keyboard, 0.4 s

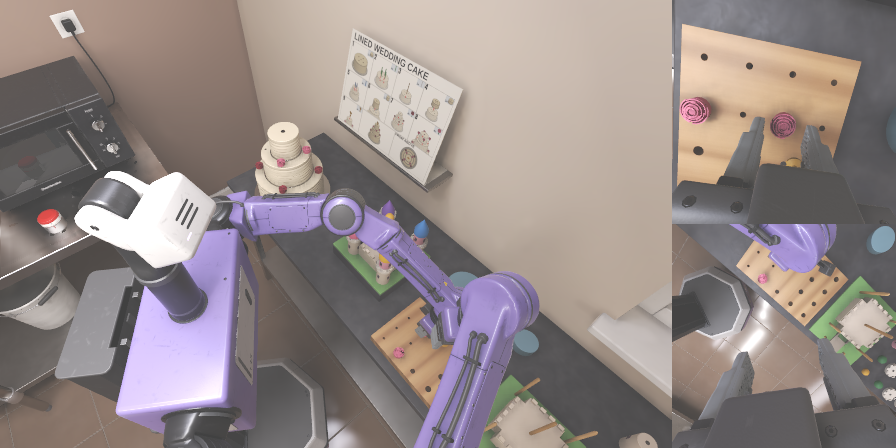R 207 653 240, 1 99 14, 100 -1 -1, 67. L 236 993 402, -12 98 16, 79 0 61, 40. Base. Camera 1073, -1 79 61, 100 2 0

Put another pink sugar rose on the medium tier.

L> d1 f28 w1
